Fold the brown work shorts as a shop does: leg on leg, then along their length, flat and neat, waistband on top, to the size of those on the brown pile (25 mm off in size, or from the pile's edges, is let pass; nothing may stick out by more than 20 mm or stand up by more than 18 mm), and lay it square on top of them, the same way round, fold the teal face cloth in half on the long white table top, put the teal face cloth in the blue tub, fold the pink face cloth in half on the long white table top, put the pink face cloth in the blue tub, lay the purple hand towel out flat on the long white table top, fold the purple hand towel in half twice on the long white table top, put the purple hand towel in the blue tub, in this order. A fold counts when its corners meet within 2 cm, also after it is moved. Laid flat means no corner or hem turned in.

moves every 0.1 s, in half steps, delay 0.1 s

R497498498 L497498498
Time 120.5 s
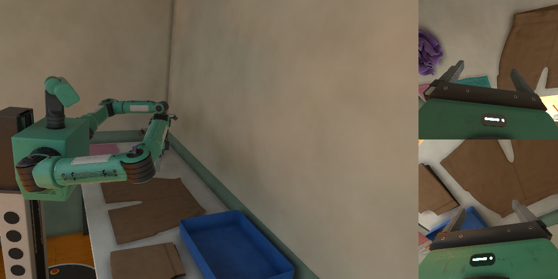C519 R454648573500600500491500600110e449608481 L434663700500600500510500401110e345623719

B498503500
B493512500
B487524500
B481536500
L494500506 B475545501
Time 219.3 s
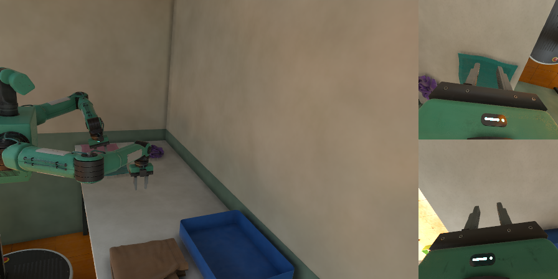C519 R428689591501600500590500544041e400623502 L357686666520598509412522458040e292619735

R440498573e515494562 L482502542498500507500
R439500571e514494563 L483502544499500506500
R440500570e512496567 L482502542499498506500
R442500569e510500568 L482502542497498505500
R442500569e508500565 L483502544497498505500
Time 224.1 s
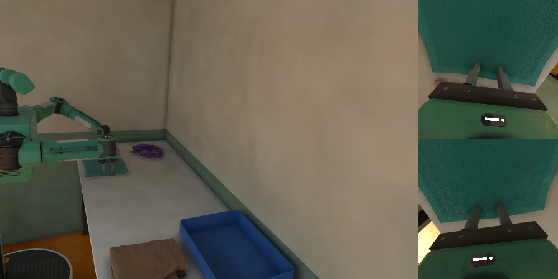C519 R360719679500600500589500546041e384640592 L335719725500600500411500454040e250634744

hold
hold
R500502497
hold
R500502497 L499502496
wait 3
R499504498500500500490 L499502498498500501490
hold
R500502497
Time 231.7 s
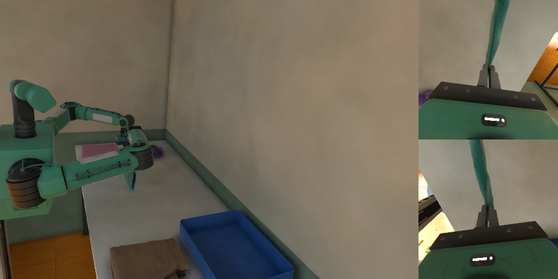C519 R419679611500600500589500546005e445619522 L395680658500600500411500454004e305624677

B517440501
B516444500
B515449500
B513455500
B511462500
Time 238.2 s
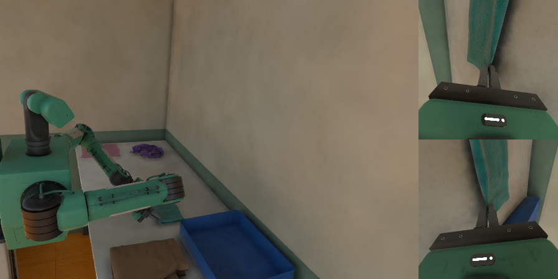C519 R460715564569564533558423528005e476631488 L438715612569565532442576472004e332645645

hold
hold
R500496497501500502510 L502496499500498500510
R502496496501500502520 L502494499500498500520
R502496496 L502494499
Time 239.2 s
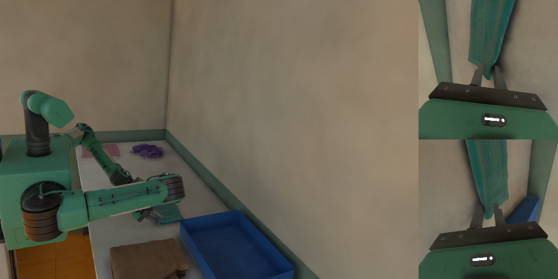C519 R460714564568565533559424528025e476631488 L438714611568565533442576472024e332644645

R477496487498500507500 L475494487498500507500
R472494484495500509504 L472494484495500509504
R476490486493500513500 L476490486493500513500
R483488491492500519500 L483488491494500518500
R488484494492500522500 L488484494492500522500
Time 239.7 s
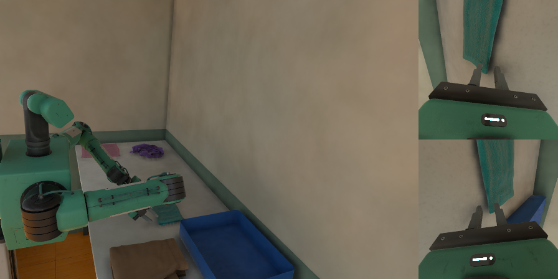C519 R454712561561574529567433532029e478630485 L431713609561574530434568468028e329641645

R491480495490500523500 L492478493490500523500
R492476493488500524500 L494476495488500524500
R492476493488500524504 L494476495488500524504
R495478496488500524500 L494478495488500524500
R496480498488500524500 L496480498490500523500
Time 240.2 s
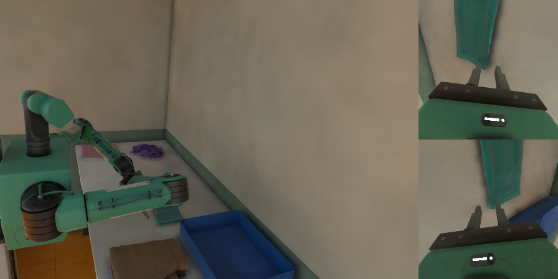C519 R452707560542588521580453538033e481627479 L430707607543588521421548462032e332636646

R502482499490500523500 L500482500490500523500
R506482501490500523500 L504482499488500524500
R510482503488500524500 L508482501490500526500
R512484503488500524500 L512482503490500526500
R514484505488500524500e502508496 L515482506488500524500e544480498
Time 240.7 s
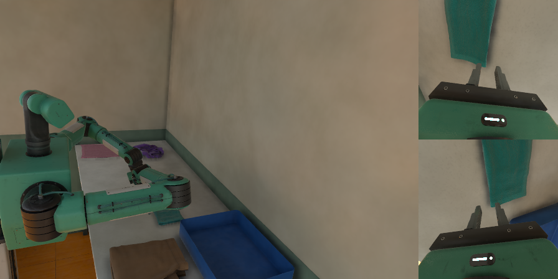C519 R454703561521597511588476542033e483628475 L432703608521597511413524458032e340632646

R515484506489500521500e500502500 L518484506490500523500
R519484508490500520500 L518484506492500522500
R519486508490500520500 L518486506490500520500
R515490503492500516500 L515488506492500516500
R511492504496500511500 L512490503496500511500
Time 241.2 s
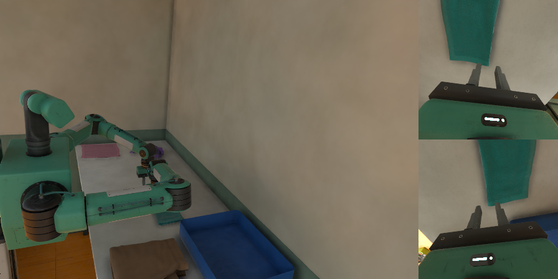C519 R459699563502600501590498543033e484629475 L436699611502600501410502457032e351628645

R506494501
hold
R499498496500500500500 L499498498500500500500
L499498498
hold
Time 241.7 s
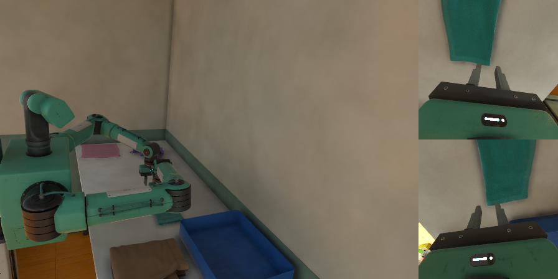C519 R460699564499600500590501543033e484630475 L437699611500600500410500457032e353628645

hold
R499498498
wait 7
R500506497500500500496 L499506498500500500496
R500516497 L499516498
R500528497 L500528497
R500538497 L500536497
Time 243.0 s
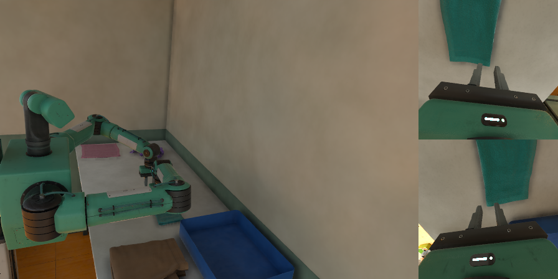C519 R460701564499600500590501543029e483632475 L437702611500600500410500457028e353630645

R500544497 L502542496
R499546496500500497500 L500546497
R499544496 L502544499
R499538498 L500540497
R500530497 L502530496
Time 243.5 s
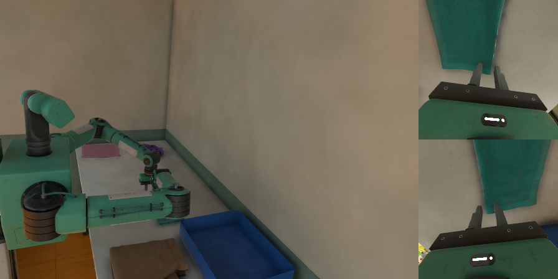C519 R460714563500600500590500543029e483638476 L438714611500600500410500457028e356635644

R500522497 L500520497
R500510497 L499508498
hold
hold
L499500498
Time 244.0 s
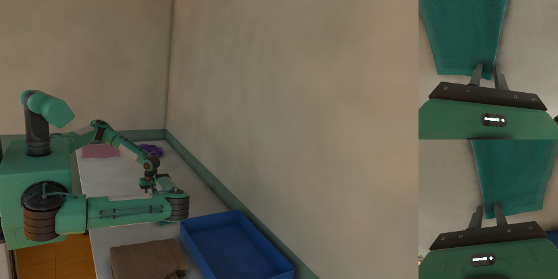C519 R460718563501600500590499543029e483640476 L438718611500600500410500457028e356636644

L499502498
R500502497
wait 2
L499502498
R499502498
hold
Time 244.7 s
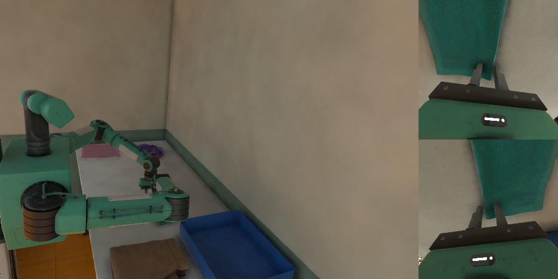C519 R460718563501600500590499543028e483640476 L438718611500600500410500457028e356636644

R500502497500500500492 L499502498500500500492
hold
L498500497500500500497
L498500497
L498502497
R498502497
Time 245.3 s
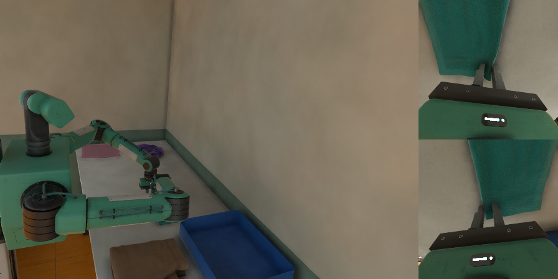C519 R461718563501600500590499543021e483640476 L438718611501600500410501457018e356636644

hold
hold
R498502497498500501497
R498502497498500501509
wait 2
R499502498501500502490 L498502497500500503492
R498502497501500502490
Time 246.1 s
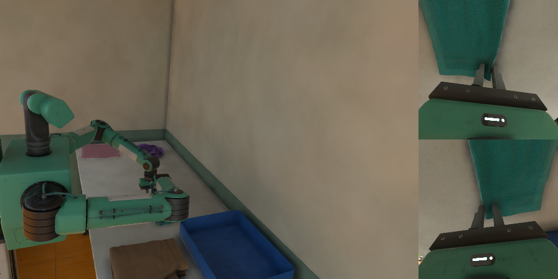C519 R460718563501600500590500543020e483640476 L438718611501600500410501457018e356636644

R498502497500500500497
hold
R499502498500500500494 L499502498500500500494
R499502498500500500494 L499502498500500500494
hold
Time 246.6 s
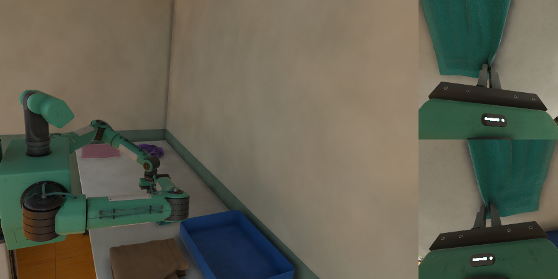C519 R460718563501600500590499543006e483640476 L438718611500600500410500457006e356636644

hold
hold
R500502497500500500490 L499502498500500500490
hold
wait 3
R500494497 L502494499
